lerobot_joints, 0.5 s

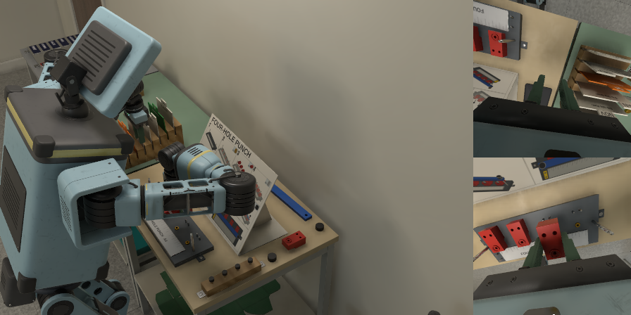R joints 103 23 -101 125 77 -82 -75, 319 -53 111, -1 0 -100, -3 -100 0, 36. L joints 112 72 -96 136 86 -86 64, 340 295 182, 1 -1 -100, 1 100 -1, 30. Torso joints 456. Base. Camera -168 -1279 1280, 40 69 -60, 85 -53 -4
{"right_j1.pos": 103.1, "right_j2.pos": 23.0, "right_j3.pos": -101.1, "right_j4.pos": 124.7, "right_j5.pos": 76.7, "right_j6.pos": -82.4, "right_j7.pos": -74.9, "right_grip.pos": 32, "left_j1.pos": 111.9, "left_j2.pos": 72.0, "left_j3.pos": -96.5, "left_j4.pos": 136.0, "left_j5.pos": 86.4, "left_j6.pos": -85.5, "left_j7.pos": 63.6, "left_grip.pos": 27, "t1.pos": 455.7, "forward.pos": 0.0, "left.pos": 0.0, "turn_left.pos": 0.0}

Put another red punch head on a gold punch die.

{"right_j1.pos": 98.3, "right_j2.pos": 20.5, "right_j3.pos": -104.8, "right_j4.pos": 120.2, "right_j5.pos": 70.3, "right_j6.pos": -79.6, "right_j7.pos": -76.2, "right_grip.pos": 23, "left_j1.pos": 111.9, "left_j2.pos": 72.1, "left_j3.pos": -96.5, "left_j4.pos": 136.0, "left_j5.pos": 86.4, "left_j6.pos": -85.5, "left_j7.pos": 63.6, "left_grip.pos": 27, "t1.pos": 455.7, "forward.pos": -0.1, "left.pos": -0.1, "turn_left.pos": 0.0}
